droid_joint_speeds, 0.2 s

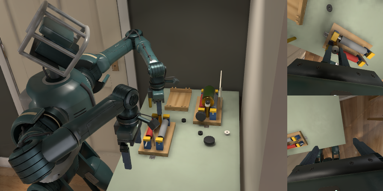R joints 133 51 -108 117 -60 93 -118, 363 -201 270, 0 -1 -100, 0 -100 1, 110. L joints 107 66 -108 129 94 -84 77, 348 250 116, 0 0 -100, 26 -97 0, 22. Torso joints 381. Base. Camera 635 -919 957, -25 81 -53, 97 23 -9

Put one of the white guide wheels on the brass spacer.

[0.00, 0.00, 0.00, 0.00, 0.00, 0.00, 0.00, 0.00, -0.02, 0.00, -0.01, 0.00, -0.02, 0.02, 0.00, 1.00, 0.000, 0.000, 0.000, 0.00]
